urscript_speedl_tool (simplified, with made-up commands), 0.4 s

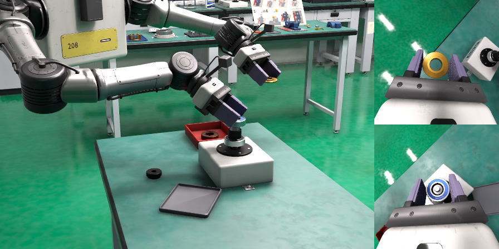R 112 369 1134, 76 56 -32, -39 0 -92, 51. L 227 333 1376, 59 60 -53, -67 0 -74, 55. Base. Camera 521, -1 33 95, 100 2 0

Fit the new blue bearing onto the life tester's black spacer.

right: speedl(in_tool([-0.034, 0.000, 0.024, 0.00, 0.00, 0.00]), a=5)
right: rq_move(143)
left: speedl(in_tool([0.000, 0.000, 0.000, 0.00, 0.00, 0.00]), a=5)
left: rq_move(133)
set_base([0.000, 0.000, 0.000])
